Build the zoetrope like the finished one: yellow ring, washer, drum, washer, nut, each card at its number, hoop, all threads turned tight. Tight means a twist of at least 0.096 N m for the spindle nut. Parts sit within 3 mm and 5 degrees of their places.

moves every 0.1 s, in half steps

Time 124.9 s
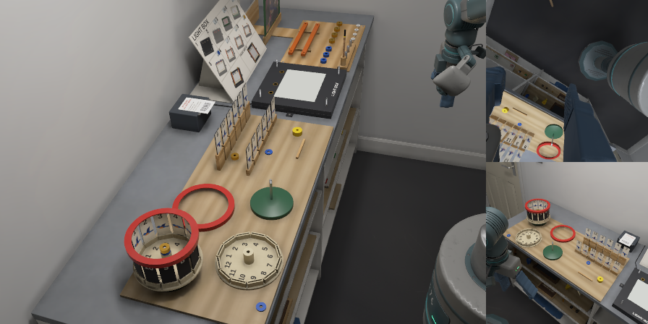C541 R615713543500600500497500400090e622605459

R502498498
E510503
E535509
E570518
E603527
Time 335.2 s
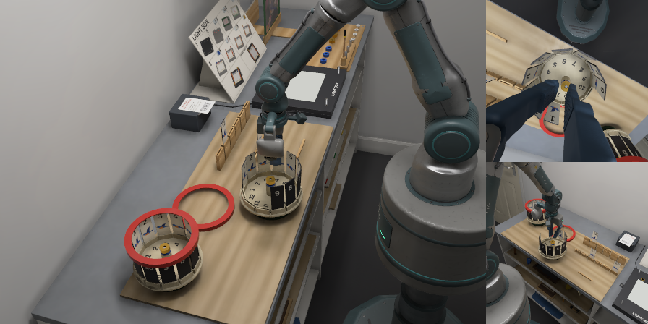C541 R502749540500600498478498403016e562614521

R504502643502572500500
R503502644504572499500
R504502644504572498500
R503502643503572501500
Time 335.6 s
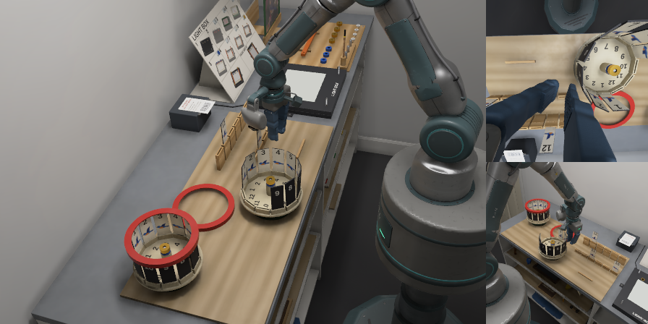C541 R502749568500600498434498425016e560618535

R504502643503572500500
R503500641503572500500
R504500640503570499500
R502500640503570499500
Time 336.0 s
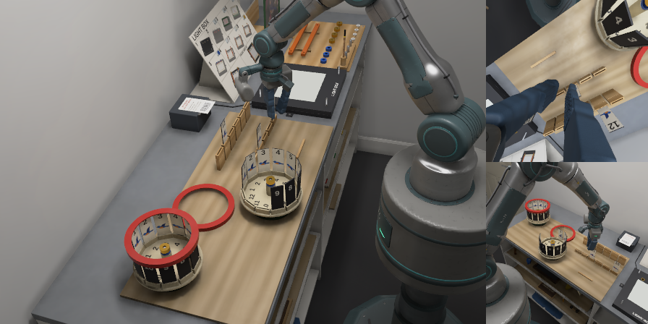C541 R503750597499600498406498466016e558626549

R502502639503570499500
R502502632502568499500
R503502619502560498500
R503500598504550500500
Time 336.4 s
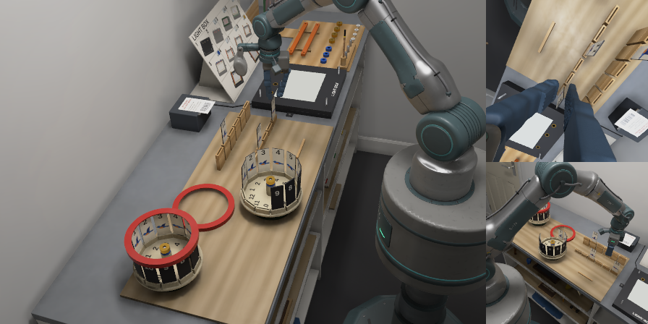C541 R503751624500600498401500511016e557637564

R503500576504540500500
R502506551502528500500
R500514531502516499500
R500520515503508501500
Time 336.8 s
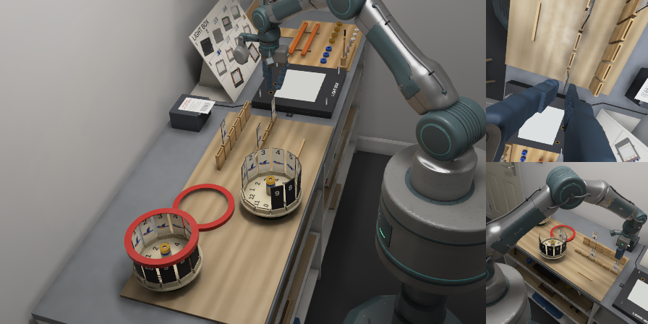C541 R503753636500600499405501532016e556645571

R501518504
R503512497
R501504497
hold
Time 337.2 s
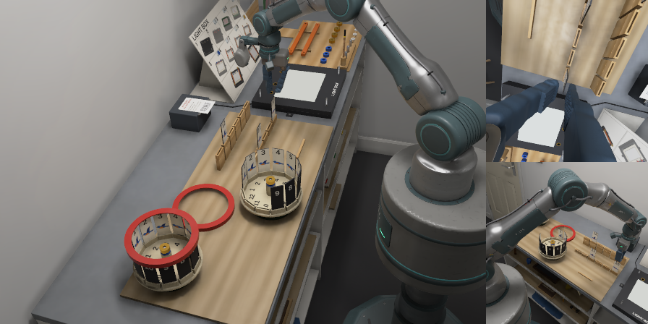C541 R503756637500600500406500534016e555646572

hold
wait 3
R502496495
hold
hold
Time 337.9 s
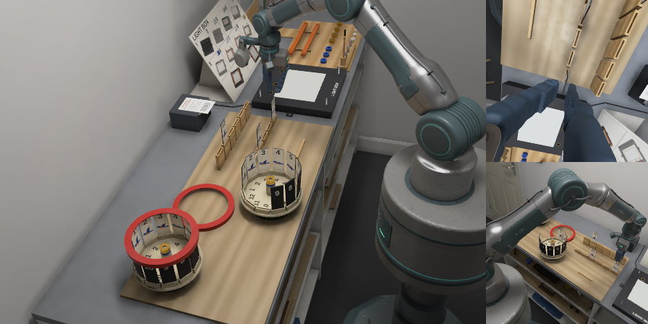C541 R503755636500600500406500534016e555646571

hold
R502514499
R502532499
R502554499498498501500
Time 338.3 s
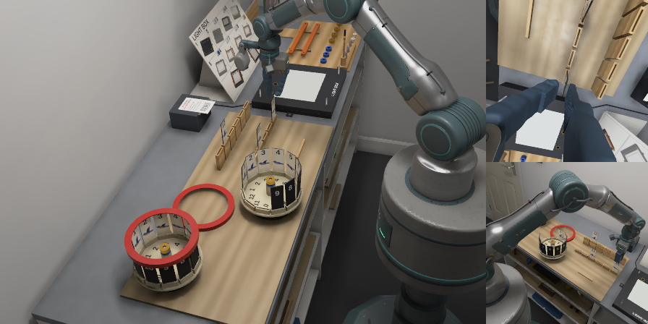C541 R503760637500600500406500534016e555647572

R502560499
R505552496
R507532496
R507512496
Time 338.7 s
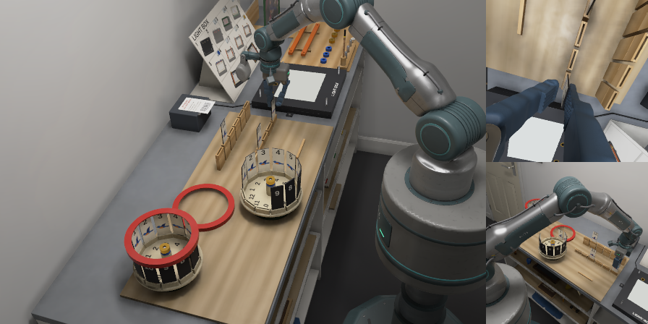C541 R503770637500600499406500533016e553652575

hold
R501498497
R501498497500500500484
hold
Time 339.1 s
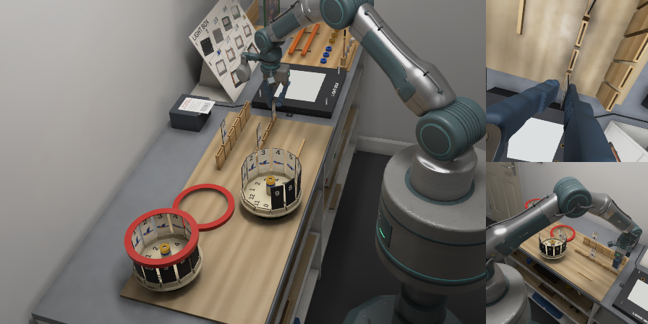C541 R503770636500600499406500533008e553653575

hold
hold
hold
hold
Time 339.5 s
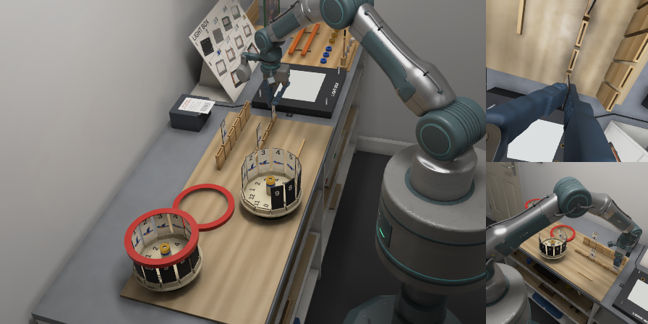C541 R503770636500600499406500533002e553653575

R501482497
R501464497
R501444496
R501432489500496500500
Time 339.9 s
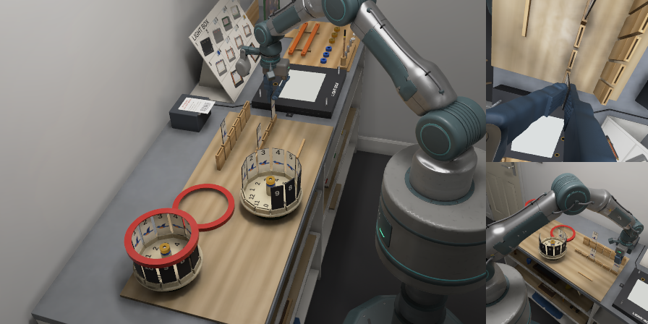C541 R503763636499600499405500533002e554650574

R498414465499486498500
R495402434497476499500
R489408401498466499500
R486426380496458499500
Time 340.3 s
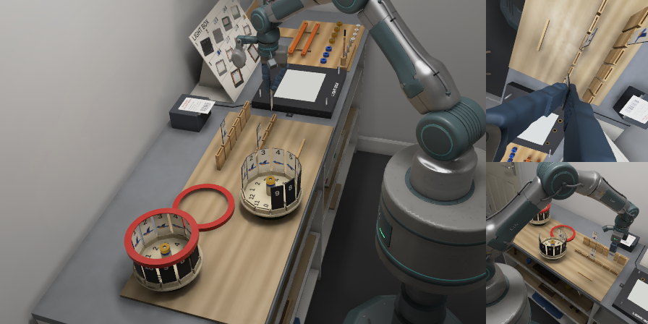C541 R501746622500600499401500515002e557637563

R483446367496452499500
R483456361494448499500
R483464358494448498500
R484468357494448498500
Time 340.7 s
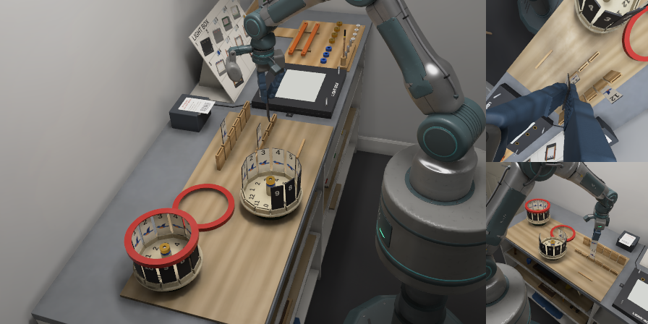C541 R498737595502600497402501480002e559624547

R483468355496448497500
R483468355497448497500
R483468356494448498500
R485470356495446497500
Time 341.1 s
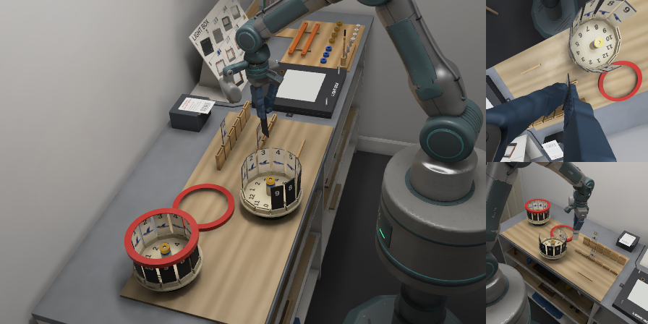C541 R495731566505600496416502446002e561617532

R483468357495446497500
R484468356496448495500
R482474355495448496500
R482484358497448497500
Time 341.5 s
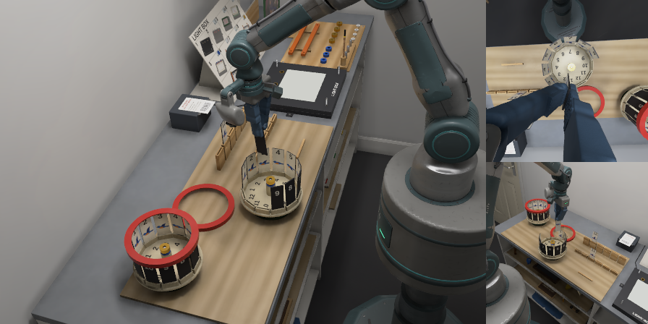C541 R491726538509600498441504419002e563613520

R484510369497452497500
R488540385498458497500
R491574414496468497500
R492592442497478499500
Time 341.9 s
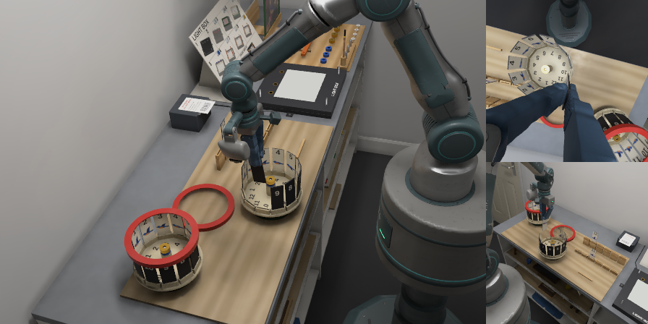C541 R489736517512599500464504407002e558615511

R499594470
R501578487498496501500
R503552497
R502530499
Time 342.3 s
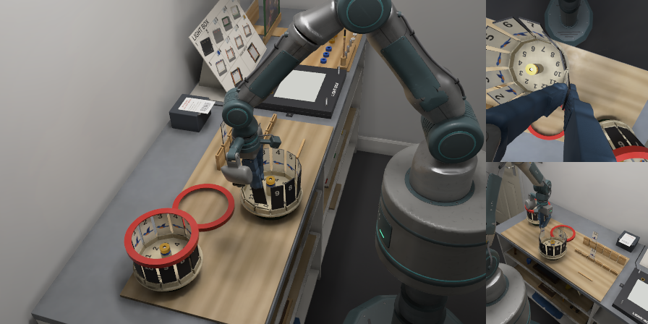C541 R489750515512599499467503406002e549620510

R502514499
hold
R502500499
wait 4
R501498502
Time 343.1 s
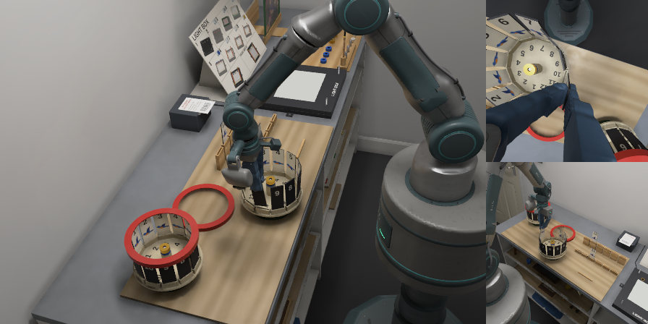C541 R488751515512599499467503406002e548621510

hold
hold
hold
R512506504500498500500
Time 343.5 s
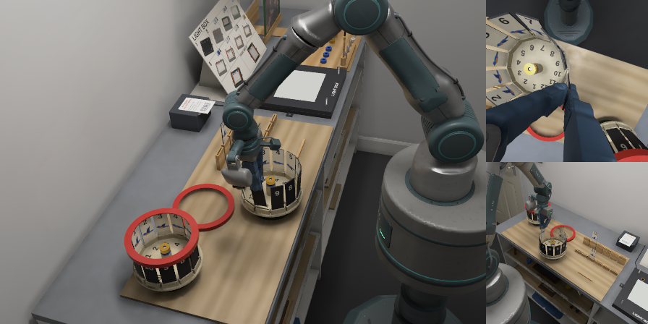C541 R488752515512599499467503406002e548621511

R518514509498498501500
R516518509
R508512504
R501506497
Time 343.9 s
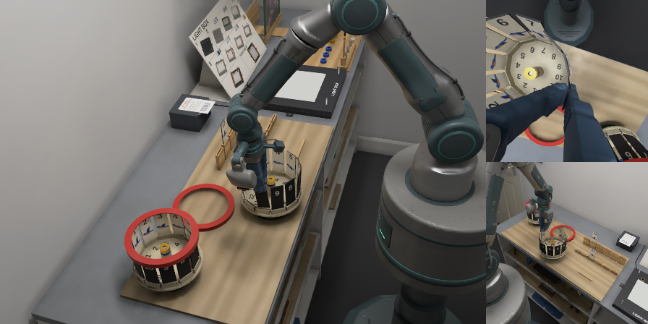C541 R491755517512599499468502405002e547622512

R498502494
R497500497
R498500501501502502500
R501504504499502503500
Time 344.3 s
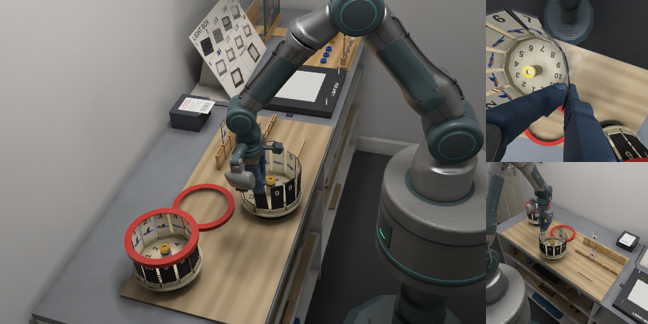C541 R490756516511599499467502405002e547622511

R505506502497502503500
R505504502
R503500501
hold
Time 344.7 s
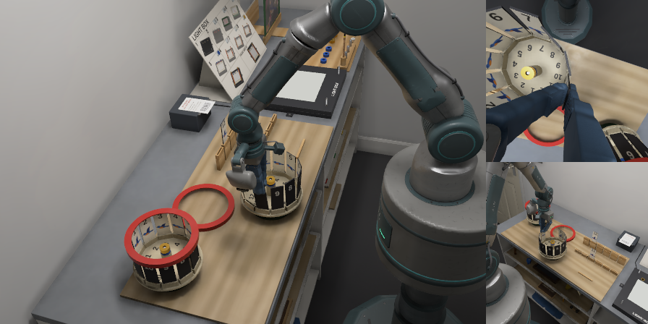C541 R490757516510599497467500406002e547622512

hold
R508504499501500508500
R513510500500500517500
R515510499500500517500
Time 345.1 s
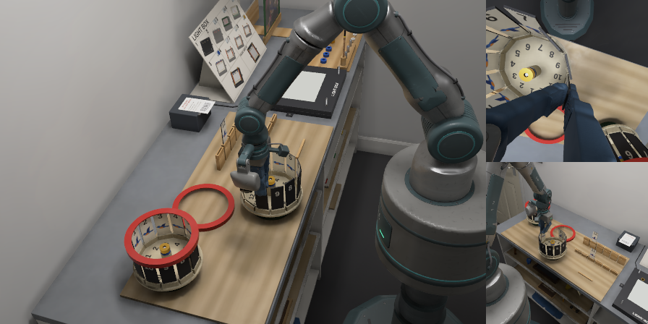C541 R491758516503600497467498406002e548621512

R509506501500500511510
R504504501
hold
hold
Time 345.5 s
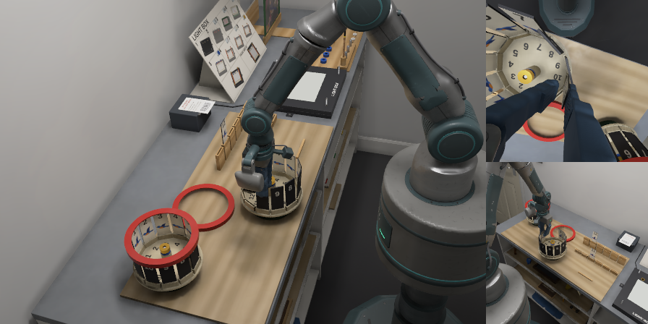C541 R492759517500600497467497406016e550620512

R502498499
hold
hold
R501484497
R501468496
